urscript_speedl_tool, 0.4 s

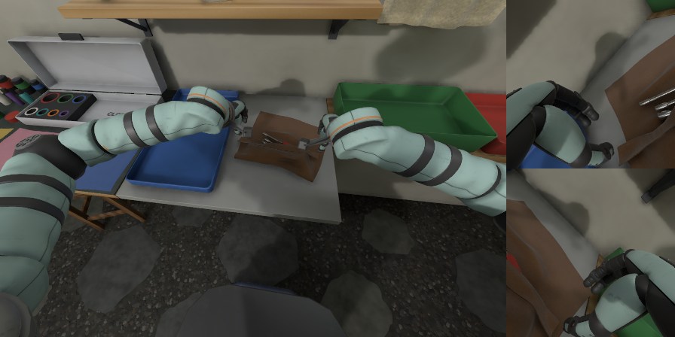R 171 379 339, 2 98 20, 20 -20 96, 42, tips 13 11 105, 17 66 106, 3 66 106. L -49 380 401, 8 98 18, -24 19 -95, 32, tips 13 -18 104, 18 -62 105, 4 -64 105. Base. Head 9 41. Camera 455, -3 83 55, 100 4 0

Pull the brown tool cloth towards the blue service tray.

speedl(in_tool([-0.006, -0.027, 0.029, -0.25, -0.06, 0.08]), a=5) # right
rq_move(135) # right
set_thumb([0.000, -0.002, 0.000]) # right
set_index([0.000, 0.005, 0.000]) # right
set_middle([0.003, -0.002, -0.001]) # right
speedl(in_tool([-0.006, 0.012, 0.034, 0.24, -0.04, 0.15]), a=5) # left
rq_move(137) # left
set_thumb([-0.001, 0.011, 0.002]) # left
set_index([0.000, -0.006, 0.002]) # left
set_middle([0.000, 0.000, 0.000]) # left
set_base([0.000, 0.000, 0.000])
set_head([0.00, 0.00])
